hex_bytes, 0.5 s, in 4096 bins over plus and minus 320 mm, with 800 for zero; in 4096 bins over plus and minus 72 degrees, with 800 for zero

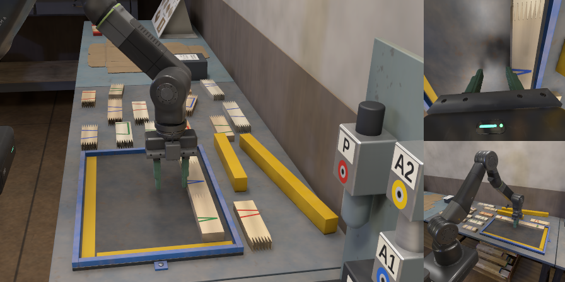R -79 588 1082, 0 100 0, 98 0 18, 48. Base. Camera 619, 1 41 91, 100 -2 0

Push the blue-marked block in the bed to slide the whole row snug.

80487180B8008008008FC800800800
